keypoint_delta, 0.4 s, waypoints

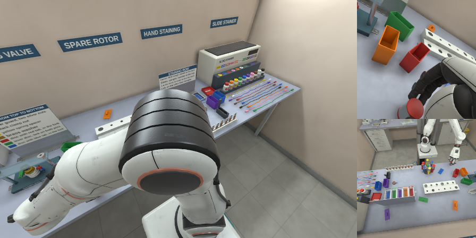R -375 654 211, 0 100 0, -20 0 98, 33, tips 21 40 176, 34 95 178, 8 94 177, -14 57 88, -30 57 80. Base. Head -32 45. Camera 702, 0 70 71, 100 0 0

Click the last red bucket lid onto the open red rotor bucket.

R517452527498499514504499485t502516496i499490498m500492497r500501495l500501496 B500501500
